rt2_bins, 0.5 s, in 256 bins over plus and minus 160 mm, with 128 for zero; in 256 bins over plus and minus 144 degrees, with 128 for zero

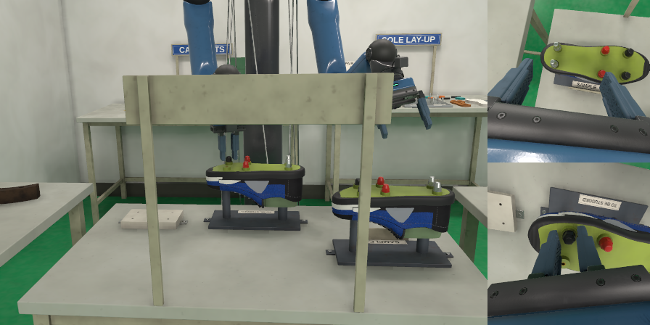R 490 -52 971, 0 0 -100, -38 92 0, 25. L 639 408 1085, 61 21 -77, 6 -97 -21, 94. Base. Camera 1803 151 1304, -96 -12 -26, -12 99 -2

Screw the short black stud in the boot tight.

0 128 128 127 128 128 179 186 128 128 128 128 128 128 0 128 128 128
